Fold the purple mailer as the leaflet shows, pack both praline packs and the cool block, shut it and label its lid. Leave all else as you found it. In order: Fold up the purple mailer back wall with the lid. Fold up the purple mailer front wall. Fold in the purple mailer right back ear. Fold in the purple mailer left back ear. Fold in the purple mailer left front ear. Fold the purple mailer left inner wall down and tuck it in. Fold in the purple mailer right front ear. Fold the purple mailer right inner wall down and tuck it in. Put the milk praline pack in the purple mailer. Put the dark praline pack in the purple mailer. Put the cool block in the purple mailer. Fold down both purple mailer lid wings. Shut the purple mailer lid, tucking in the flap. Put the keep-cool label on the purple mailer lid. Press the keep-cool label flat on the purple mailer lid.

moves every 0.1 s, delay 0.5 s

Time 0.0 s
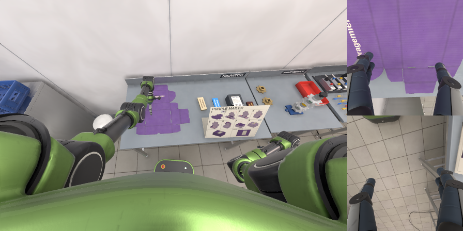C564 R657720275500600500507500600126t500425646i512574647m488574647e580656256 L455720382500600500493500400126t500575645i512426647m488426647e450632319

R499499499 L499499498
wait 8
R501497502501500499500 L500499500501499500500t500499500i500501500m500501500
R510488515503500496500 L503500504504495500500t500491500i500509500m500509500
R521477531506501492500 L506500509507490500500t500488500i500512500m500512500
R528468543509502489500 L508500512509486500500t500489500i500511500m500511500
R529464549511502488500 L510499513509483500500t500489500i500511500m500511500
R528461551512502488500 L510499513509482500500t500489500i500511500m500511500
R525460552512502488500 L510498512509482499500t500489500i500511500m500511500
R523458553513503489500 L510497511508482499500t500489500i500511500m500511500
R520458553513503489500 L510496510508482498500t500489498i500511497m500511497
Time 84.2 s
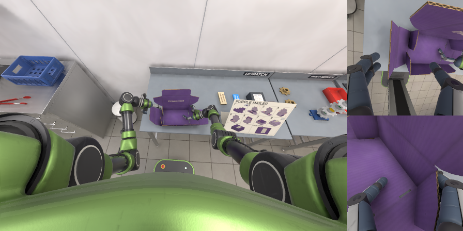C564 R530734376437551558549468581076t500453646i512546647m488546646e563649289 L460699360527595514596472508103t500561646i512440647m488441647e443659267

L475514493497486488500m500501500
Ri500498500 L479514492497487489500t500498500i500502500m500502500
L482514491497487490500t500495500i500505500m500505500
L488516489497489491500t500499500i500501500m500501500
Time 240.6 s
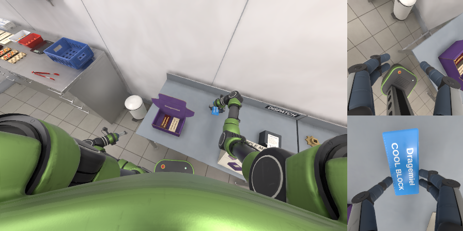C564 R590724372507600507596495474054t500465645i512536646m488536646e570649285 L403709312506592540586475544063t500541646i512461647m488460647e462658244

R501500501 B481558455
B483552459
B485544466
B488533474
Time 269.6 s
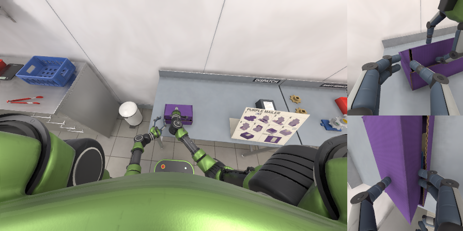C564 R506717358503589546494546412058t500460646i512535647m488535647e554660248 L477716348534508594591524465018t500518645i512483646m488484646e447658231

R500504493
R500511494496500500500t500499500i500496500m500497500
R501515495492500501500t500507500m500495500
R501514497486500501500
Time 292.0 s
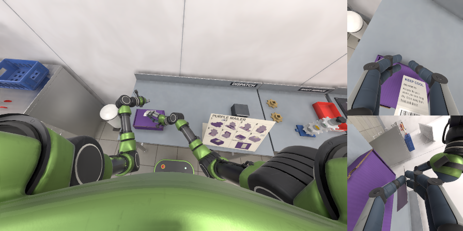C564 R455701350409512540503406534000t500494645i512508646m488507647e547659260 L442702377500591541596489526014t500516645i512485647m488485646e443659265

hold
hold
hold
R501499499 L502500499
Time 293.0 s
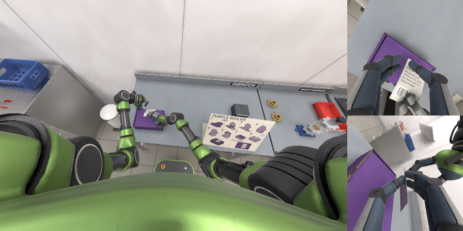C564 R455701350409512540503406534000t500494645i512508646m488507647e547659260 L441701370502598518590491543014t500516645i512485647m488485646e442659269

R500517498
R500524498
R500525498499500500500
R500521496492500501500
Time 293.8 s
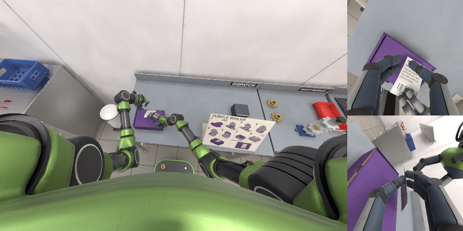C564 R455707350409512540503406534000t500494645i512508646m488507647e547658261 L442701370502598518590491543014t500516645i512485647m488485646e442659269

R501503497486500501500
R501503498486500501500
R501503498486500501500 L503501498
R500503499486500501500 L515511495
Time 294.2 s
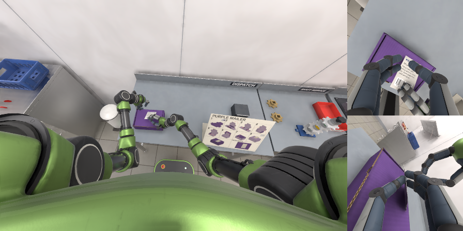C564 R455712348409517538504412547000t500494645i512508646m488507647e545658264 L442701370502598518590491543014t500516645i512485647m488485646e442659269

R500503499486500501500 L529522492
R501503500486500501500 L540531489
R501503500486500501500 L542533489
R501503500487500501500 L531524491
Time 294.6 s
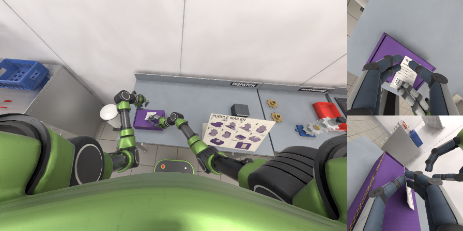C564 R455713347409521535505421561000t500494645i512508646m488507647e544657267 L442701370502598518590491543014t500516645i512485647m488485646e442659269

R501503500487500501500 L517513495
R500502500491500501500
L502501498
hold
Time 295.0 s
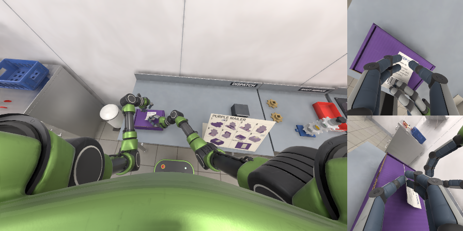C564 R455715347409525532506432573000t500494645i512508646m488507647e543656270 L451708368502598517590491543014t500516645i512485647m488485646e444659266

hold
hold
R501499499 L501505499
L500511499
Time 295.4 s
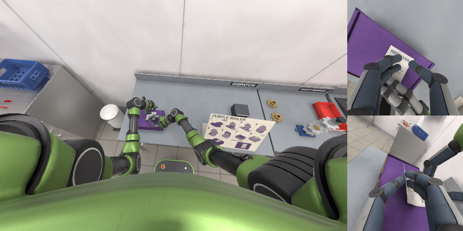C564 R455716348408528528507442581000t500494645i512508646m488507647e541654275 L456713367501598518590491543014t500516645i512485647m488485646e445660263

L500516499
L500517499
L501521499
L501523499
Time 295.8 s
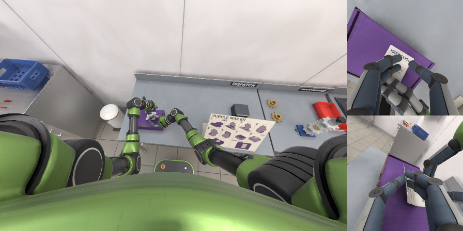C564 R455716348408528528507443582000t500494645i512508646m488507647e541654276 L456713366502598518590491543014t500516645i512485647m488485646e445660263

L501518499
Rt500506497i500495498m500495498
R500499500t500502499i500499500m500497499 Lm500498503
R500499500t500499500i500501500m500499500 Lm500497504
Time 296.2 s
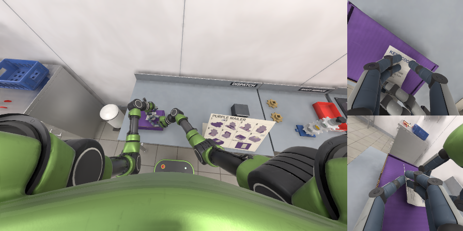C564 R455716348408528528507442582000t500494645i512508646m488507647e541654276 L456718366502598518590491543014t500516645i512485647m488485646e445660263

Rt500497500i500503500m500501500
Rt500496500i500504500m500503500 Lt500498500i500501500m500496503
Rt500495500i500505500m500504499 Lt500495498i500504499m500499502
R500499499t500489500i500508500m500509499 Lt500492497i500506498m500501501
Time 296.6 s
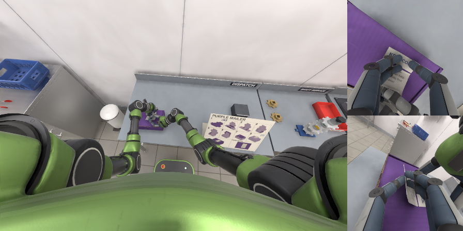C564 R455716348408528528507442581000t500494645i512507645m488508647e541654277 L456722367501598518590491543012t500516645i512486646m488487644e445660264

R500499496t500488501i500505501m500507500
R500498492t500488501i500504501m500505500 Lt500504502i500496501m500498503
R499498488t500490501 Lt500507503i500493502m500495505
R499497485 Lt500509504i500492503m500494506
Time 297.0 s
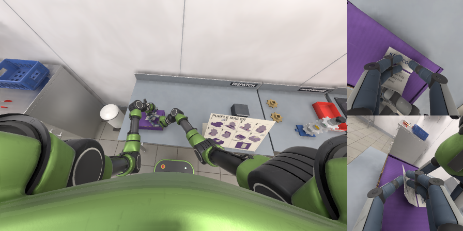C564 R455716348408528528507442581002t500492645i512510646m488510647e541654277 L456722367501598517590491543011t500515645i512486646m488488644e445660265

R499497483t500492501 Lt500509504i500492503m500493507
R498497483 Lt500509503m500492506
R498497485 Li500494502m500490506
R498497486t500497501 Li500496502m500488506
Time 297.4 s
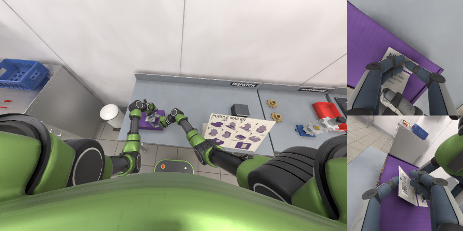C564 R455716347409529529507442581016t500483645i512516646m488517647e541654275 L456722367502599517590491543002t500509643i512490644m488490642e445660264

R499497486 Lm500486507
R499496485t500499501 Lm500484507
R499496483t500497502 Lt500499500m500483508
R499495483t500498501 Lt500497499i500497501m500482507
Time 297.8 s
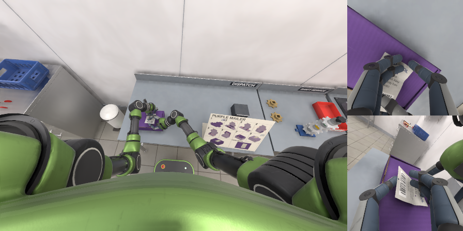C564 R454715344408528528507442581021t500478645i512516646m488517647e542655272 L456722367502598518590491543010t500516646i512486646m488492644e445660264

R498491482t500502500 Lt500496499m500480507
R498487479t500504499 Lm500479507
R498483476 Lm500477507
R498482475 Lm500476508
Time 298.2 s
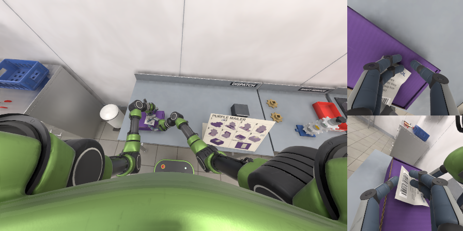C564 R454715340408528528507442581020t500480645i512516646m488517647e543657268 L456722367502598517590491543015t500520647i512484647m488491644e445660264

R499487482 Lm500475508
Li500498501m500474508
R499497497 Lm500473507
Li500499500m500472507
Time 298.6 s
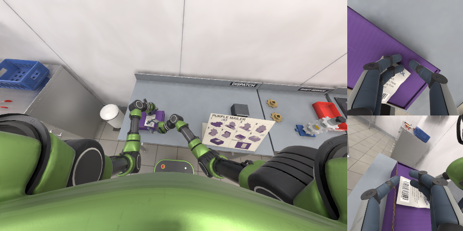C564 R453712334408529528507442581019t500481646i512516646m488517647e546658263 L456722368502598518590491543012t500517646i512484647m488491645e445660265

Li500499500m500471507
Li500501500m500470507
Lm500469507
Lm500468507
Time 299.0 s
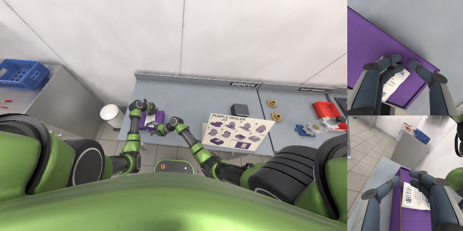C563 R453708329408528528507442581018t500482645i512516646m488517647e549659257 L456721368502598518590491543013t500516646i512483647m488490645e445660265

R498501501 Li500502499m500467506
Lm500466506
Lm500465506
hold
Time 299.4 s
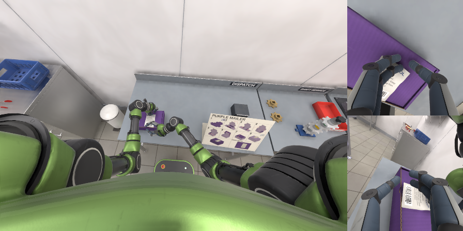C564 R453707328408528528507442581018t500482645i512516646m488517647e549659257 L456721368502598518590491543013t500516646i512483647m488490645e445660265

Lm500464507
hold
hold
L497505497m500463506
L497500497
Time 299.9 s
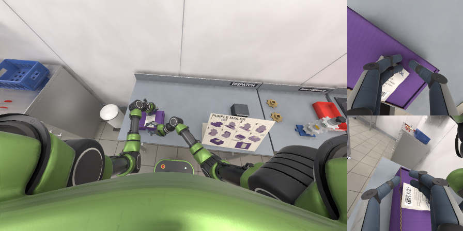C564 R452708329408528528507442581018t500482645i512516646m488517647e548659257 L457721368502598518590490543013t500516646i512485646m488488645e444660265

L497495497m500463506
L498492496
L498493492m500476503
L499495487500500500500m500488501
L499496484m500497501
L500497484m500520499
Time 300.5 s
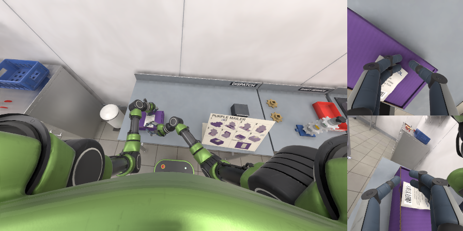C564 R452708328408528528507442581018t500482645i512516646m488517647e548659257 L456721368502598518590491543016t500516646i512485646m488482647e444660265

L500497488m500526497
L500499493m500524496
Lm500516495
hold
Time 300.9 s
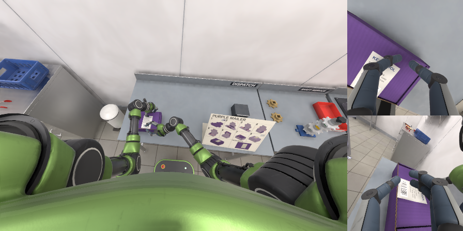C564 R453708328408528528507443582018t500482645i512516646m488517647e549659256 L456719365502598517590491543030t500516646i512485646m488454651e445660262

hold
Lm500502500
L499500498
L495501496
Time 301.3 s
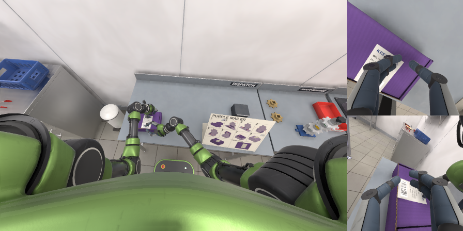C564 R452708328408528528507442581018t500482645i512516646m488517647e549659256 L456718362502598517590491543018t500516646i512485646m488477649e445660258

L491503495
L488503494
L490505495
L493507496
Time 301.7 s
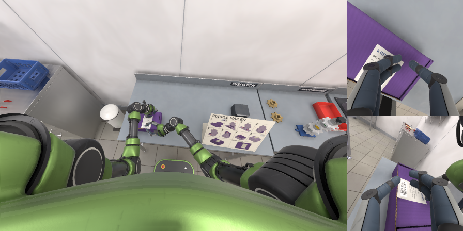C564 R453708328408528528507442581018t500482645i512516646m488517647e549659256 L456718361502598517590491543015t500516646i512485646m488485647e445660258

L497507497
hold
L500502500500499500500
L501500504500498500500
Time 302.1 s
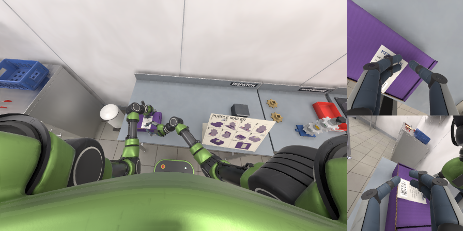C564 R453708328408528528507442581018t500482645i512516646m488517647e549659256 L453719360502598517590491543014t500516646i512485646m488485647e445660257

L502500507500497500500
L502500509500497500500
L502500510500496500500
L502500511501496500500
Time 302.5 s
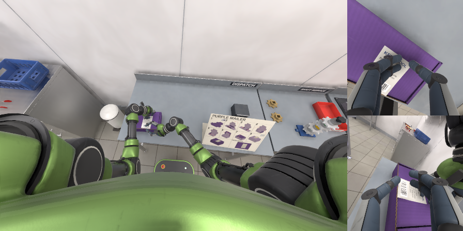C564 R453708328408528528507442581018t500482645i512516646m488517647e549659256 L452721360502598517590491543014t500516646i512485646m488485647e445660257

L502500509m500499500
hold
hold
hold
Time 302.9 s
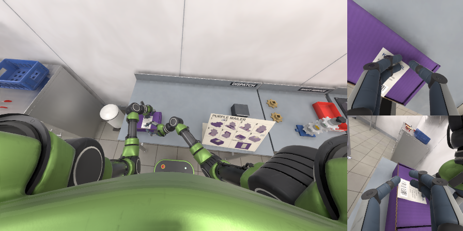C564 R453708328408528528507442581018t500482645i512516646m488517647e549659256 L452721362501599517588491546014t500516646i512485646m488486646e445660258

hold
L500498499m500499501
L500497499
L500496495500501500500
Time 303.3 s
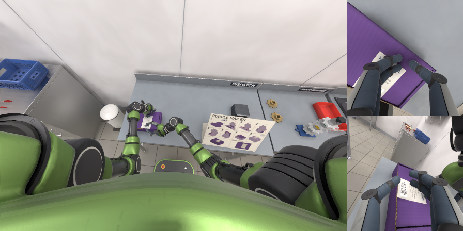C564 R453708328408528528507442581018t500482645i512516646m488517647e549659256 L453721365501598517587491548014t500516646i512485646m488485646e445660261

L499497490500503500500
L499498486500505500500
L499500485500505500500m500501500
L499502488500504500500
L500505493
L500505496
